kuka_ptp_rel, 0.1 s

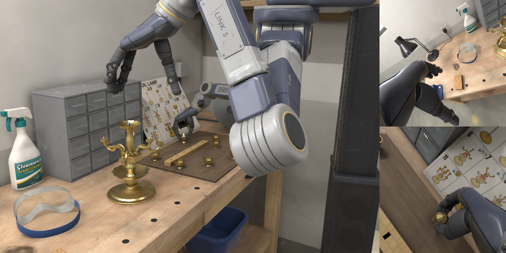R joints 60 36 -33 55 46 -61 -50, 516 -486 41, 0 0 -100, 99 14 0, 21, tips 15 27 124, 24 62 126, 6 63 125, -9 41 57, -21 39 53. L joints -92 -66 147 123 82 -115 15, 322 373 414, 0 0 -100, -100 0 0, 96, tips 15 12 123, 21 -106 124, 4 -106 125, -13 -107 122, -28 -104 102. Torso joints 760. Base. Camera 47 1016 536, 27 -92 -28, -96 -28 0

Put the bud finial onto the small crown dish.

R: GRIP(5.4)
